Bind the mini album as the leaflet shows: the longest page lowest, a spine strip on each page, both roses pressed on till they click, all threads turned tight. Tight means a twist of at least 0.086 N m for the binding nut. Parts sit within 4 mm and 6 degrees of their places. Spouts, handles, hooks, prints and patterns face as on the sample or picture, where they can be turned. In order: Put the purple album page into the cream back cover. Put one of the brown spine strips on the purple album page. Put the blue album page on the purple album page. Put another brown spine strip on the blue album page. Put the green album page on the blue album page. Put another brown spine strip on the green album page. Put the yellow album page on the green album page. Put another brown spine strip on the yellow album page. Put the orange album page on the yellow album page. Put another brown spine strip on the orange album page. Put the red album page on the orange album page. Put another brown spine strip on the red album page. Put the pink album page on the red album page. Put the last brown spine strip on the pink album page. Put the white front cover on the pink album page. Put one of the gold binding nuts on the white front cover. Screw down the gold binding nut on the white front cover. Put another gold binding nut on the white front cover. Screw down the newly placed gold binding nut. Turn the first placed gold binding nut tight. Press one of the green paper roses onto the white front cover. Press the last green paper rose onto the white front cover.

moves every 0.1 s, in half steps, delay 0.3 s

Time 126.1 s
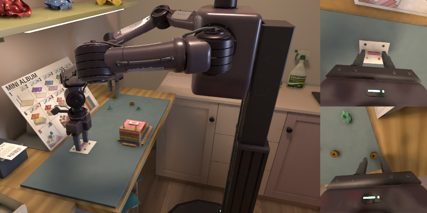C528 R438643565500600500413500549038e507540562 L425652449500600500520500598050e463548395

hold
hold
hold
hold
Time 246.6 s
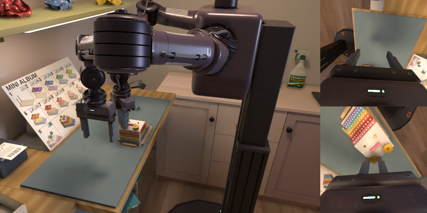C528 R467632457499600500561500421025e489532521 L454617411500600500403500524080e488525349

R503500500500500500508
R503498500500500500500
hold
hold
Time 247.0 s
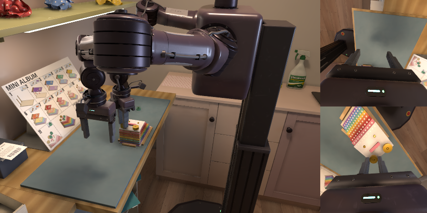C528 R467632457500600500560500420025e489532521 L454617411500600500403500524080e488525349

hold
hold
R503500503
hold
hold
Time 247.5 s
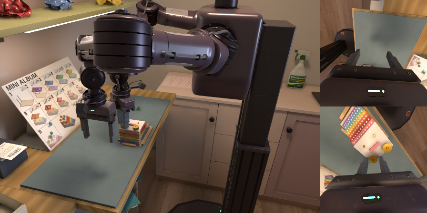C528 R467631457500600500560500420033e489532521 L454617411500600500403500524080e488525350

hold
R503488503
R501480507500500500504
R496484521500498500500
R487492541500494500500
R476498569500492500500
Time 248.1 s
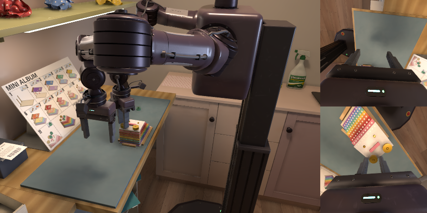C528 R467631457500600500560500420033e489531521 L454617411500600500403500524080e488525350

R466500593499488501500e517484559
R460502610500484500500
R459506617500482500500
R459514617500478500500
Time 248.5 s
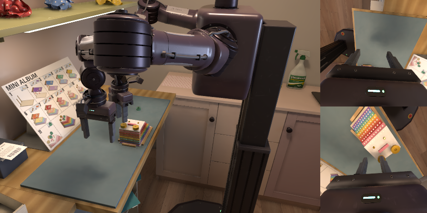C528 R462629469500600500564500423037e492528532 L454617411500600500403500524080e488525350

R459522617500474500500e518498541
R456530617500476500500
R456536617501478501500e511522531
R459538615501482501500e508538528
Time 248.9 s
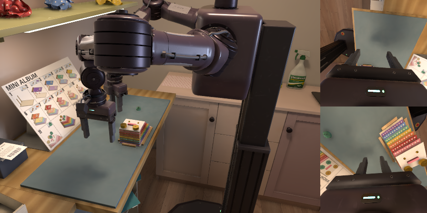C528 R453632494500600500575500434037e497527545 L454617411500600500403500524080e488526349

R462532609500484500500e510546530
R472524591500488500500
R479518566501492501500
R487508535e499524501
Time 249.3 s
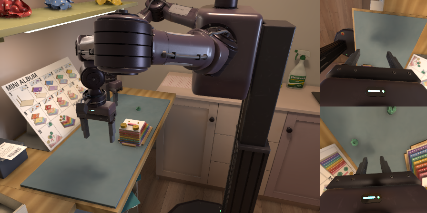C528 R442640520500600500585500447037e500534552 L454617411500600500403500524080e488526349

R497502514501498501500
hold
hold
hold
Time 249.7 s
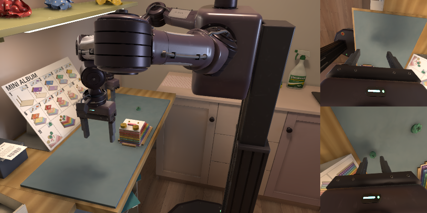C528 R438643532500600500587500451037e500537554 L454617411500600500403500524080e488526349

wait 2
R503504500
R503512500
R503524500
R504532501
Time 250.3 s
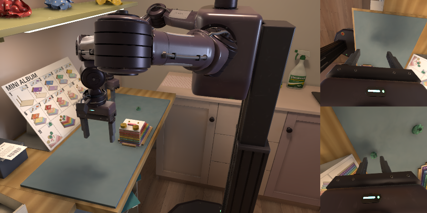C528 R438643532500600500588500452037e501538554 L454617411500600500403500524080e488526349

R503528503
R503522500
R503512500499500501500
hold
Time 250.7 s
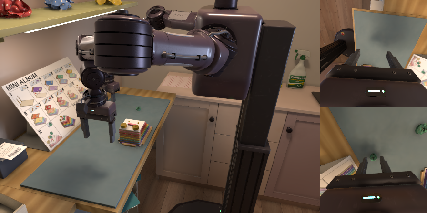C528 R438648532500600500588500452037e500541553 L454617411500600500403500524080e488526349

hold
hold
R501498501500500500474
hold
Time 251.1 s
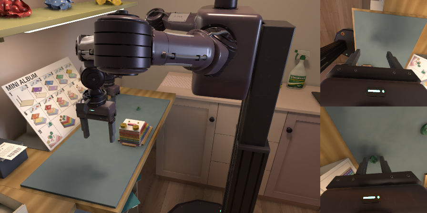C528 R438651532500600500588500452037e500543553 L454617411500600500403500524080e488526349

R503500500
hold
hold
hold
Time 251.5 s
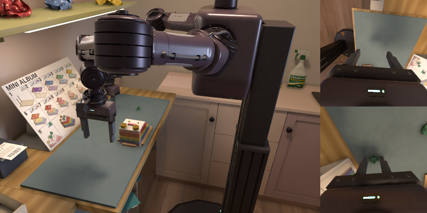C528 R438651532500600500588500452031e500543553 L454617411500600500403500524080e488526349

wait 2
R504484501
R504466499
R508438489500498500500
R517418475
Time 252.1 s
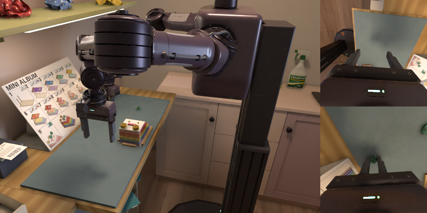C528 R438650532500600500588500452022e500542553 L454617411500600500403500524080e488526349

R531414449500496500500
R542424424500494500500e503454494
R549450405501490499500
R558476394500488497500
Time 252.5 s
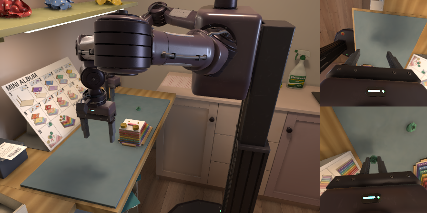C528 R440637528499600500588501453022e502536555 L454617411500600500403500524080e488526349

R559492390499486499500
R559498390500484500500
R559500390500484500500
R559500390500486500500e470502445
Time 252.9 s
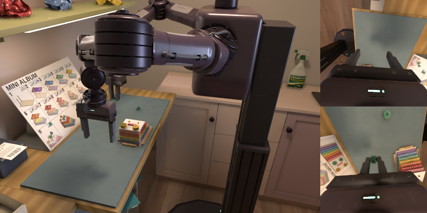C528 R453627503500600500592500462022e501529552 L454617411500600500403500524080e488526349

R557500398500488500500e472502441
R551498409499492499500e476504442
R538500431499494499500
R525500455
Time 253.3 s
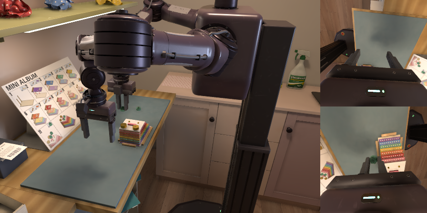C528 R466628479499600501596501472022e494529540 L454617411500600500403500524080e488526349

R514504480499498501500
R507508496
R503508500
R501506501
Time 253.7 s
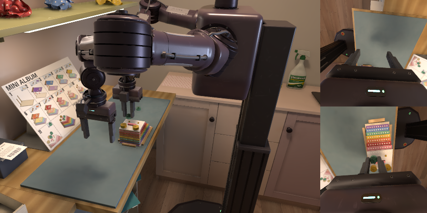C528 R471628468500600501597500475022e492530533 L454617411500600500403500524080e488526350

hold
hold
hold
hold
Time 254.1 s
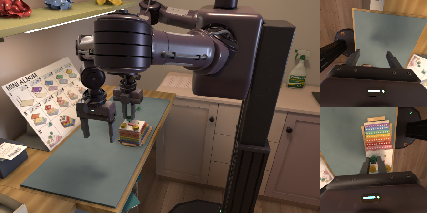C528 R471630468499600500597501475022e492532532 L454617411500600500403500524080e488526349

hold
R501500504
R501504504
R503508503
R501512501
R501514501
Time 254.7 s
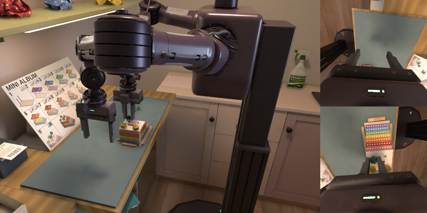C528 R471630468499600500597501475022e492532533 L454617411500600500403500524080e488526349

R501510501500500500500
R501506501
R503506503
hold
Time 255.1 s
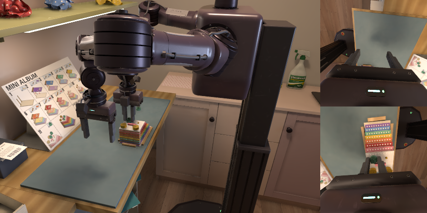C528 R471632468500600500597500475022e491533532 L454617411500600500403500524080e488526349

hold
R503504503
R503500503500500500510
R503500503500500500507
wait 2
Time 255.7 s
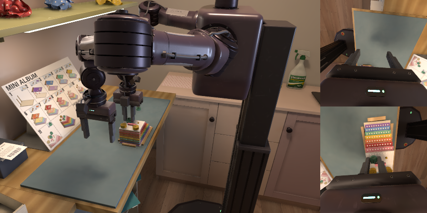C528 R471632468500600500597500475022e491533532 L454617411500600500403500524080e488526350

hold
R503498500
hold
hold
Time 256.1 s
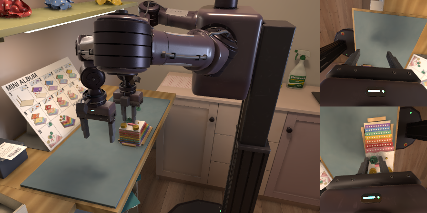C528 R471633468500600500597500475029e491533532 L454617411500600500403500524080e488526350

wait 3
R501484501
R503472503500500500508
R504474510
R506482520
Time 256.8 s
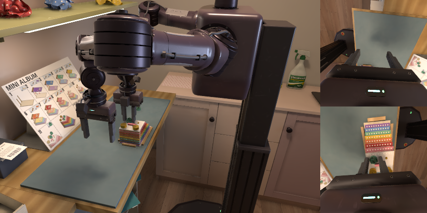C528 R471632468500600500597500475029e491533532 L454617411500600500403500524080e488526349

R504490544
R507496572e524488558
R510500600e537490579
R511504619e550496592
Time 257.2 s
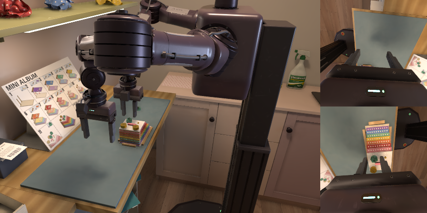C528 R472627471500600500597500475037e492531535 L454617411500600500403500524080e488526349

R511516624500498500500e557502591
R511528624e559504579
R513540623
R510550620500500500500
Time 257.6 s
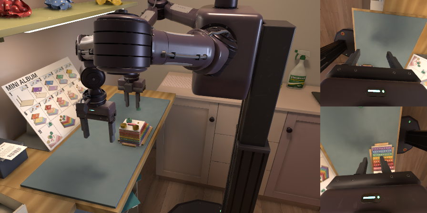C528 R473629498500600500597500476037e504529557 L454617411500600500403500524080e488525349

R510548606
R508540588
R507526558e530522524
R504514530e517522514
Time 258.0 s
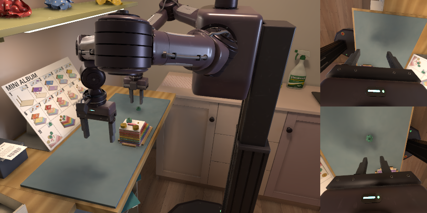C528 R475638521500600500597500476037e515532569 L454617411500600500403500524080e488526349

R503504511e506510506
hold
hold
hold
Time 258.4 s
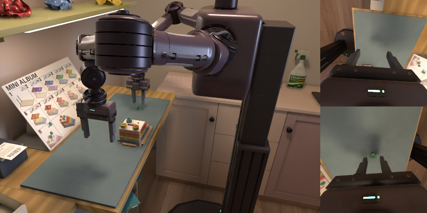C528 R476643532500600500597500476037e523536576 L454617411500600500403500524080e488526349

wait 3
R501498499
hold
R501500499
hold
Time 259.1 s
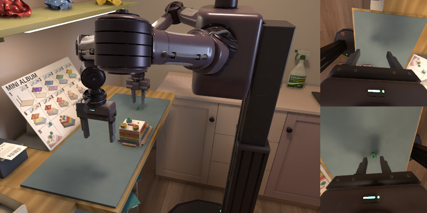C528 R476643532500600500597500476037e523536576 L454617411500600500403500524080e488526349

hold
R501504499
R501512499
R503522500
R503530500
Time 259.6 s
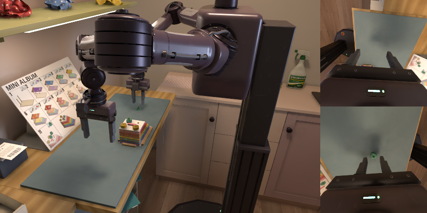C528 R476643532500600500597500476037e522537575 L454617411500600500403500524080e488526349

R503530500
R501522501
R503512500
R501504499
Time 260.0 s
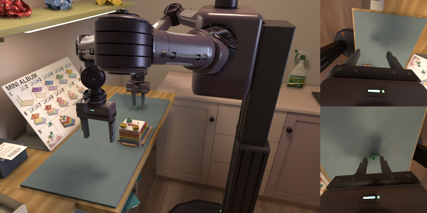C528 R476648531500600500597500476037e521539575 L454617411500600500403500524080e488526349

hold
hold
R501498501499500501474
hold
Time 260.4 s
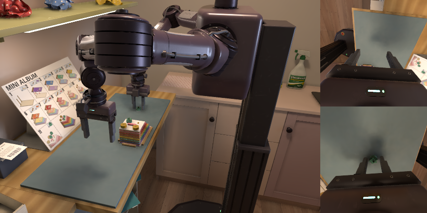C528 R476652531500600500597500476037e520541574 L454617411500600500403500524080e488526349

hold
hold
hold
hold
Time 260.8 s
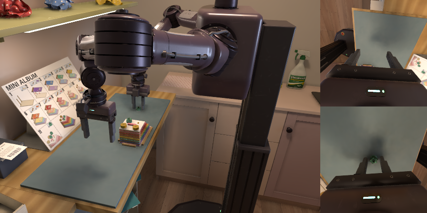C528 R475651532500600499597500476035e521541575 L454617411500600500403500524080e488526349

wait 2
R503484500
R503466497
R503440486
R506420469e494462492
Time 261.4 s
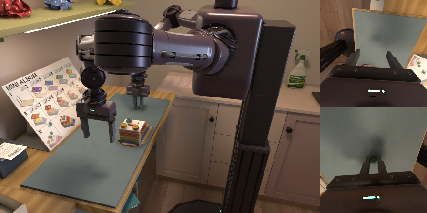C528 R475651532500600500597500476022e521541575 L454617411500600500403500524080e488526349

R507414442
R508422415501500499500
R510448394
R511476378e425490431
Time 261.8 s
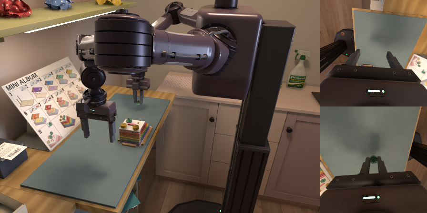C528 R476639528499600499597501476022e522535575 L454617411500600500403500524080e488526349

R511492373e422496419
R511498376e428502414
R513498377e435488401
R513498383500502500500e443488395
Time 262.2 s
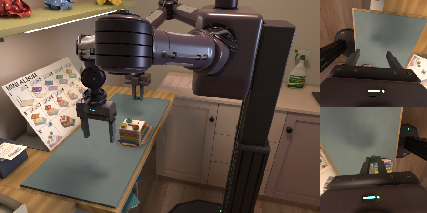C528 R477627506500600500597500476022e511530565 L454617411500600500403500524080e488526349

R511500398e458502409
R510500419e472510432
R506500449e483510455
R504504476e492506477
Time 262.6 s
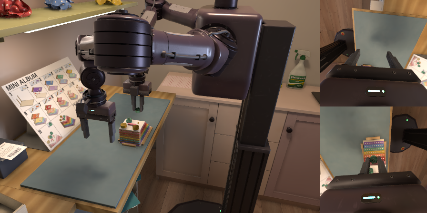C528 R480627478500600501597500475022e496528543 L454617411500600500403500524080e488526349

R503508492
R503512500
hold
R501502501
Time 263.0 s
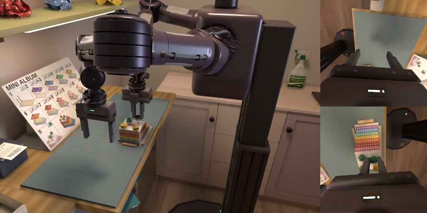C528 R481628465500600501597500475022e492530532 L454617411500600500403500524080e488525350

hold
hold
hold
hold
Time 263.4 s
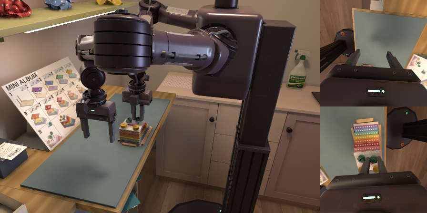C528 R481630465500600500597500475022e491531531 L454617411500600500403500524080e488525350

hold
R503498503
hold
R503500503
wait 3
R504500501
R504504501
R503508503
R501512501
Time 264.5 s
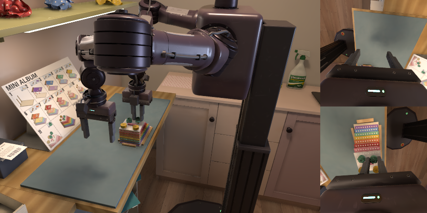C528 R481630465500600500597500475022e491531532 L454617411500600500403500524080e488525350

R503514500
R503510500
R501506501
R503506503
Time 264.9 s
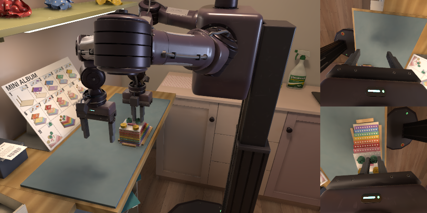C528 R481632466500600501597500475022e491532531 L454617411500600500403500524080e488525350

hold
hold
R503504503
R503502503499500499510
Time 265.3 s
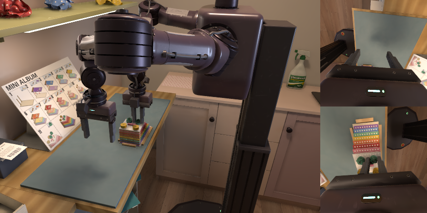C528 R481632465500600501597500475022e491533531 L454617411500600500403500524080e488525350

R503500503500500500507
hold
hold
hold
R503498500
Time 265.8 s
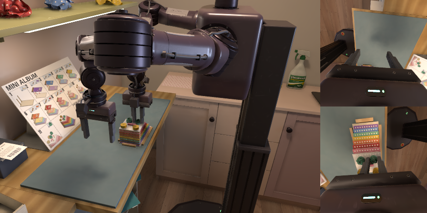C528 R481633466500600501597500475032e491533531 L454617411500600500403500524080e488525350

hold
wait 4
R501484501
R503470503500500500540
R503458514500500500540
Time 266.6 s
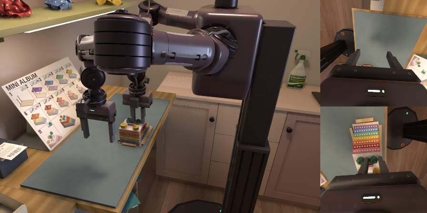C528 R481633466500600501597500475029e491533531 L454617411500600500403500524080e488525350

R503456531500500500540e517456528
R501470561500500500540e527448544
R501488586500500500540e535468569
R499498609499500499533e545488588
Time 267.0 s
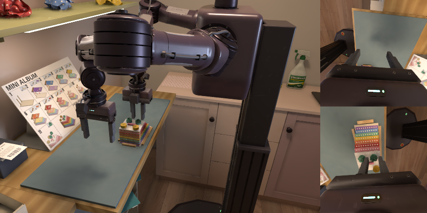C528 R481626467500600500597500475029e493526535 L454617411500600500403500524080e488526349

R499500623500500500500e557494596
R500498622e562496588
R501498612e564508581
R500498588
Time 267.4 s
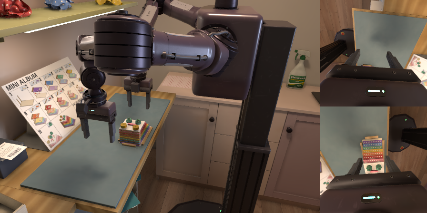C528 R480623484500600500597500475076e500522548 L454617411500600500403500524080e488526350

R501500564
R501500535
R501500513
hold
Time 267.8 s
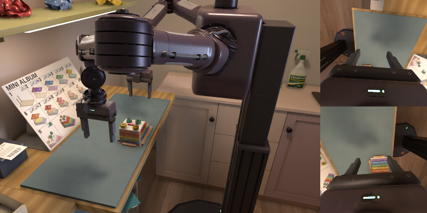C528 R480623508500600500597500475081e514523566 L454617411500600500403500524080e488526349

hold
R503498500
hold
hold
